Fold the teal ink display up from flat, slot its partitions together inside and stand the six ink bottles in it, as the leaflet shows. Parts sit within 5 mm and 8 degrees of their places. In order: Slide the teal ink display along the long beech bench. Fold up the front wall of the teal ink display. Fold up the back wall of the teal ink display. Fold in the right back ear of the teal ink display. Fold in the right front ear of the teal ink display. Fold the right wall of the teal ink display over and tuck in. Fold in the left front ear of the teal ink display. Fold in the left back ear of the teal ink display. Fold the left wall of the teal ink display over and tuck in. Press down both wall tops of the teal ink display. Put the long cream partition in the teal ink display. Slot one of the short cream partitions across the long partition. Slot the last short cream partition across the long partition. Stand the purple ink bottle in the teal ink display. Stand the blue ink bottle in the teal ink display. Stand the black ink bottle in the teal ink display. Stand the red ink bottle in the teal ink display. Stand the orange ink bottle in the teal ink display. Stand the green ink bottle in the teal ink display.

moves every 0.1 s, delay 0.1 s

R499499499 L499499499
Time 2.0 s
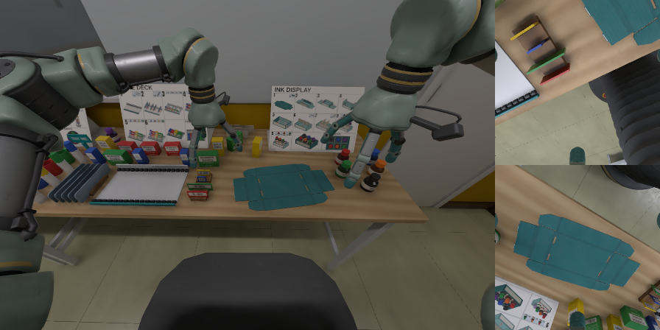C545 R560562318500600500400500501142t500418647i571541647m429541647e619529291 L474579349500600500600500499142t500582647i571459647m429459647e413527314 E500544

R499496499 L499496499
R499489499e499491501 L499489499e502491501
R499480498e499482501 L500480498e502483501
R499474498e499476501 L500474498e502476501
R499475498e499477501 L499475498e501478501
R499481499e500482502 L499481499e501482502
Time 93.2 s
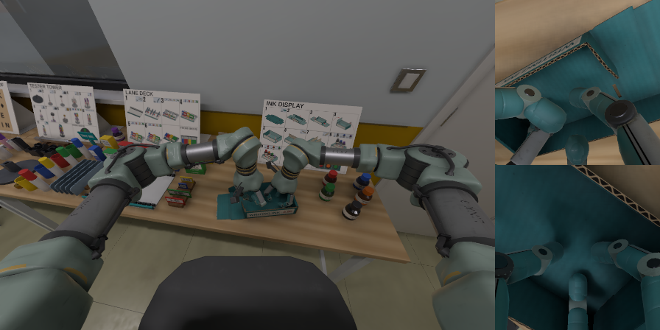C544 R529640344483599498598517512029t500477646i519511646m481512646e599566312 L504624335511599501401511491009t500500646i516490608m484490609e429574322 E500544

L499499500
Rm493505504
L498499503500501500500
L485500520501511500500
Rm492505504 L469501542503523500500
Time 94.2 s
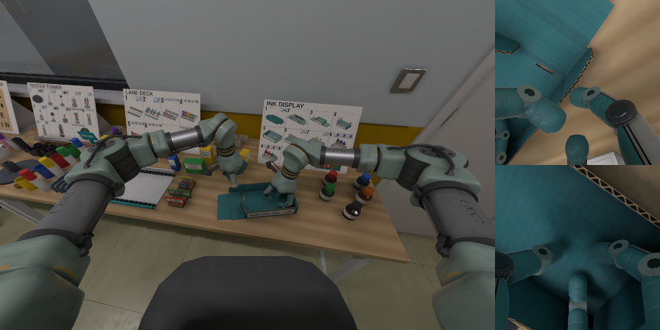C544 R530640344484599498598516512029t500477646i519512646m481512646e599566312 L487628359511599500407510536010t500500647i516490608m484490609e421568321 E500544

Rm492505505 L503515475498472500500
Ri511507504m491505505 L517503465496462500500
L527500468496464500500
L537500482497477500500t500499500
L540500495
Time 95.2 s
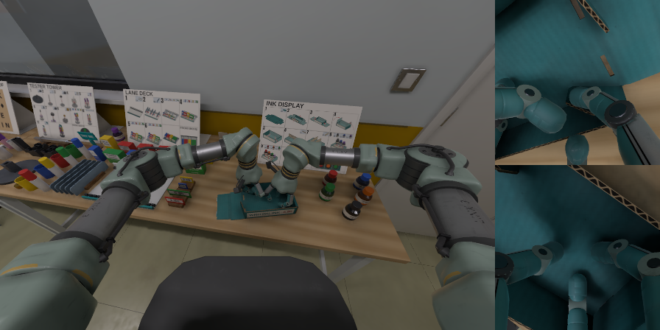C544 R529640344483599498598517512029t500477646i519511646m481511646e599566312 L505634351510599501401510491009t500500647i516490608m484490609e434577322 E500544

Rm490505506 L488465491
Ri513508505 L469466484501500497500
Rm489506506 L451481481501500493500
Rm489506505 L437495479500500491500t500501500
Ri513509504m488506505 L435500480500500490500
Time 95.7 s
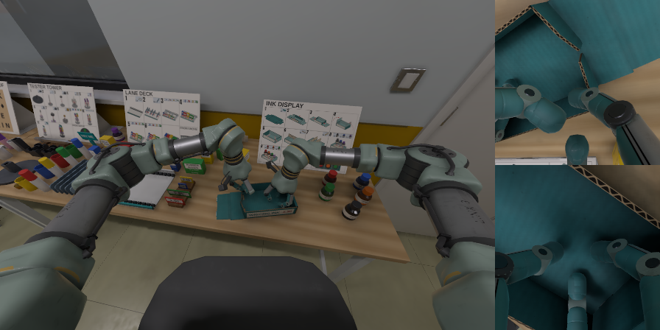C544 R529640344483599498598517512028t500477646i519511647m481511647e599566312 L493624345516599502402516491010t500499646i516490608m484490609e422572321 E500544

Rm488506505 L441508483500500489500
L449518486500500487500
L461528490501500486500
Rm488505504 L471533494501500487500
Rm487505504 L483525497501500491500
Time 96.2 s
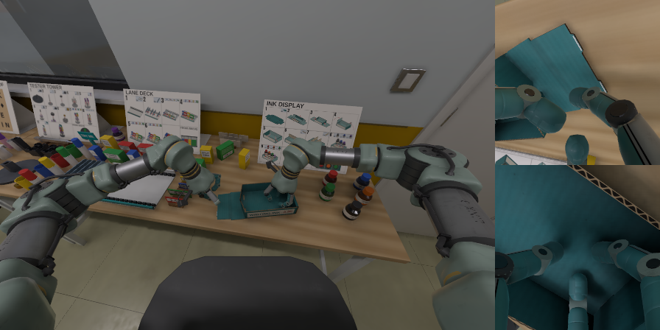C544 R530640344484599498598516512029t500477646i519512647m481512647e599566312 L470631339535594503407535491009t500500646i516490608m484490609e391582302 E500544

L493512500
Ri514507504 L499502501
hold
Ri515507504
Ri515507504
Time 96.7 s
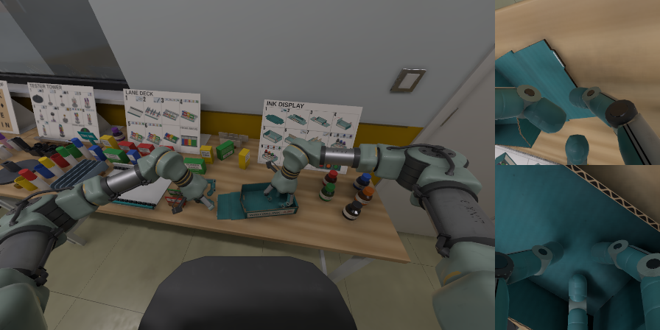C544 R530640344484599498598516512029t500477646i519512646m480512646e599566312 L466636338540591504409541492009t500500646i516490608m484490609e386587295 E500544

hold
Rm488504505 L502500500
Ri516507504
hold
Rm487504505
hold
Ri515506504
hold
L501503501500500499500
L502511501500500498500
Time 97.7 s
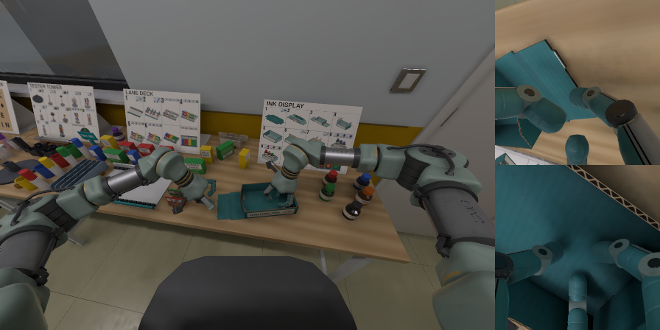C544 R530640344484599498598516512030t500477646i520512646m480512646e599566312 L467636338540591504409540492009t500500646i516490608m484490609e386587295 E500544

L502517501
L502516500
Rm486504505 L503510501
L506504501
L509502501500499500500t500501501
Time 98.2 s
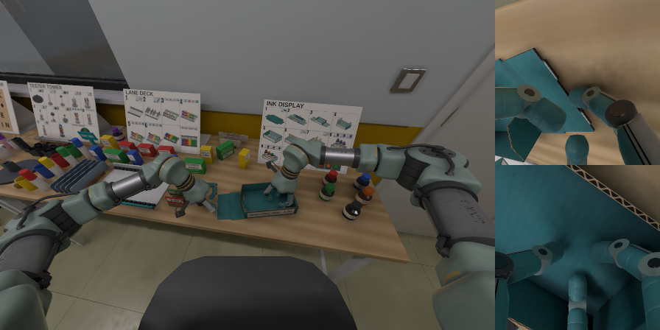C544 R530640344484599498598516512030t500477646i520512646m480512646e599566312 L468642339542591504410542492010t500499646i516490608m484490609e387591294 E500544

L510501501
L509500500500500499500t500502502
L508499500500500498500t500502502
L507498500500501496500
L506498500500500494500
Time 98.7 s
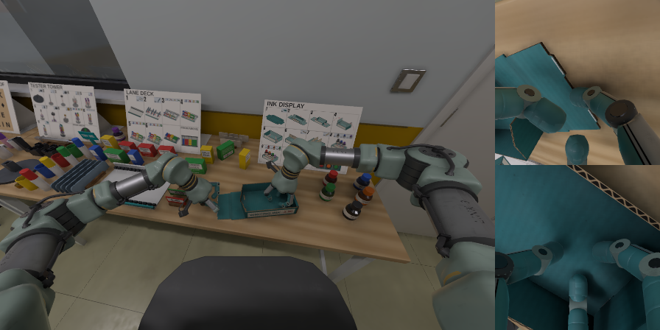C544 R530640344484599499598516512031t500477646i520512646m480512646e600566312 L470641339543590505410543491010t500501647i516490608m484490609e389592295 E500544

Ri515505505m486503506 L505497500501500492500
L505496500501500491500t500496498
L505495500501501492500
L505493500501501493500t500493497
Ri514505504m485503505 L506491500t500491496
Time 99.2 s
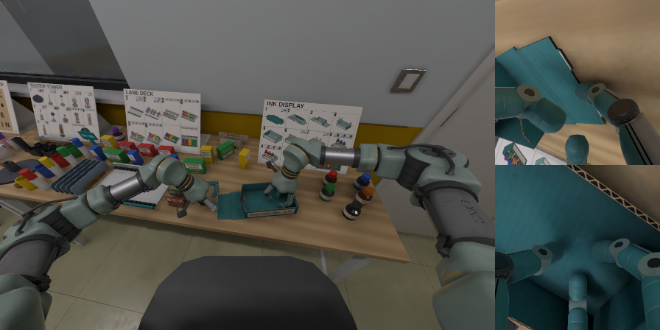C544 R530639344484599498598516512030t500477646i521512647m480512647e600566312 L471639339552585505415552491014t500507650i516490608m484490609e387594292 E500544

L507490500500500497500
L509490500500500499500t500489495
L511490501500500501500t500488494
Rm485503504 L514490501500501504500t500487494
Ri513505503 L517490501499501505500t500486493
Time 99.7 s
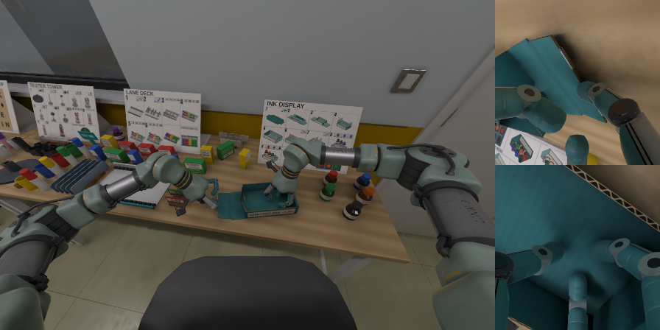C544 R530639344484599499598516512031t500477646i521512647m480512647e600566312 L471635339554584506416554491015t500508651i516490608m484490609e386593292 E500544

Ri513504503 L518492501499501505500t500485492
Lt500484491
Rm486502504 Lt500488493
Ri512504504 Lt500498499
Rm486504505 Lt500506504
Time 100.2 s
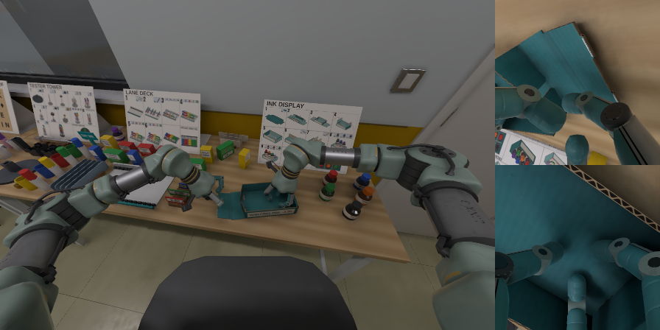C544 R530640344484599499598516512030t500477646i521510646m480510646e599566312 L476633339548587504413548491015t500492642i516490608m484490609e390590297 E500544

Ri512507504 Lt500509505
Rm486505505
Rm486505505
Ri512507504m487505505 L499499500
hold
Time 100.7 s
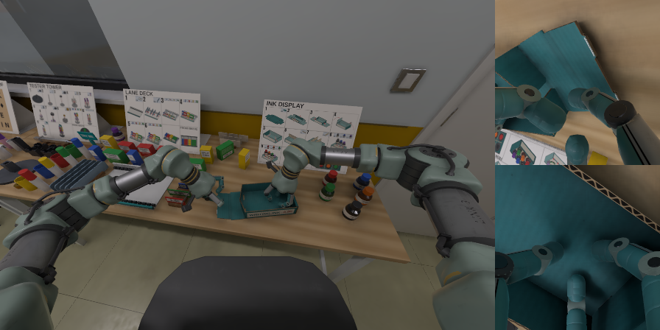C544 R530640344484599499598516512030t500477646i521511646m479511646e599566312 L476633339549587504413549492010t500499646i516490608m484490609e390590297 E500544

Ri511507504m487506505
hold
Ri511507505m487506506
hold
L499500500
L494502499500500502500
L488506499500500504500
